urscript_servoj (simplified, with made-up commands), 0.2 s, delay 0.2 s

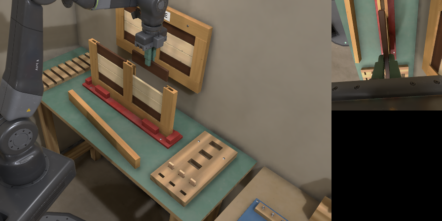R joints 20 28 73 0 78 -91, 510 -234 306, 0 0 -100, 95 -33 -1, 9. Torso joints 471. Base. Camera -413 -644 973, 70 25 -66, 40 -91 8
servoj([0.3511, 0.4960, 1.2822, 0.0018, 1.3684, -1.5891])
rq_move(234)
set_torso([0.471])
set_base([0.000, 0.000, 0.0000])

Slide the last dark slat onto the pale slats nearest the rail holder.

servoj([0.3555, 0.5080, 1.3073, -0.0030, 1.3292, -1.5927])
rq_move(255)
set_base([0.000, 0.000, -0.0001])
